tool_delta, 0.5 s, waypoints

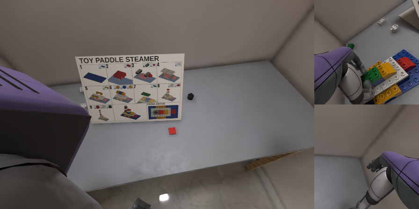R 381 15 204, 0 100 0, 50 0 87, 96, tips 15 -12 123, 21 106 124, 4 106 125, -13 107 122. L -489 561 213, 0 100 1, 25 1 -97, 8, tips 18 -30 106, 18 -63 107, 7 -44 64, -10 -42 57. Base. Head 30 55. Camera 614, 0 82 57, 100 0 0

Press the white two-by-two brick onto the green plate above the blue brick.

R499500500500500500500 L501500472502500500519t498513501i498486501m500501508r500501507 B500500500
